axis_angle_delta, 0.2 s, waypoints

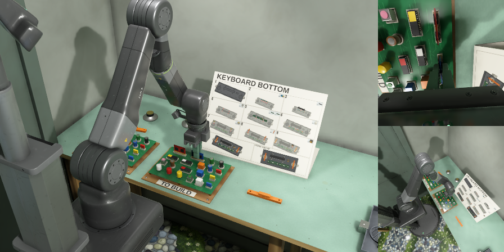R 483 -79 41, 1 0 -100, 100 -1 1, 5. Base. Camera -631 -663 1039, 72 40 -57, 47 -88 -2

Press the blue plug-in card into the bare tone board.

position: 0.0 0.0 0.0; rotation: 0.33 0.95 0.00 0.6; gripper: 1.5
base: 0.0 0.0 0.0
